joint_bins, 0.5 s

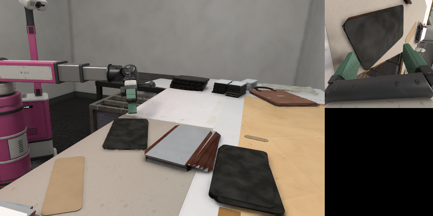R joints -55 92 106 107 -51 -76 -8, 513 575 75, 76 -22 -61, 56 -26 79, 94. Camera 1484 242 377, -86 43 -29, 43 90 4

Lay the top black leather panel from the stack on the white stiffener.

142 150 130 130 202 126 100 255
